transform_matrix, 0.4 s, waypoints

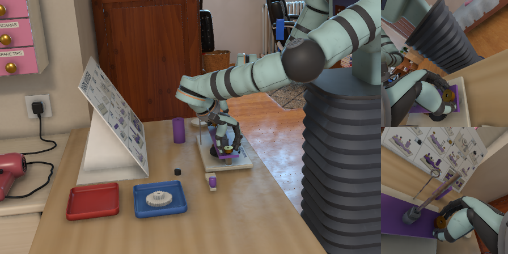R 437 -119 61, 0 0 -100, 87 -50 0, 31, tips 12 18 104, 20 61 105, 6 61 105. L 441 98 61, 0 0 -100, 86 51 0, 31, tips 12 -17 104, 20 -61 106, 6 -61 105. Base. Camera 646 1211 529, -9 -94 -34, -99 11 -6
right matrix: 0.496 0.869 -0.001 0.437 0.869 -0.496 0.005 -0.119 0.004 -0.003 -1.000 0.061; gripper: 0.031; thumb: 0.012 0.018 0.104; index: 0.020 0.061 0.105; middle: 0.006 0.061 0.105
left matrix: -0.508 0.861 0.001 0.441 0.861 0.508 0.003 0.098 0.002 0.002 -1.000 0.061; gripper: 0.031; thumb: 0.012 -0.017 0.104; index: 0.020 -0.061 0.106; middle: 0.006 -0.061 0.105
base: 0.000 0.000 0.000

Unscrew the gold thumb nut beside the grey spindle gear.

right matrix: 0.473 0.881 -0.001 0.437 0.881 -0.473 0.002 -0.119 0.001 -0.002 -1.000 0.061; gripper: 0.022; thumb: 0.012 0.023 0.104; index: 0.020 0.056 0.105; middle: 0.006 0.057 0.105
left matrix: -0.523 0.852 -0.001 0.441 0.852 0.523 0.005 0.098 0.005 0.002 -1.000 0.060; gripper: 0.021; thumb: 0.012 -0.022 0.104; index: 0.020 -0.055 0.106; middle: 0.006 -0.056 0.105
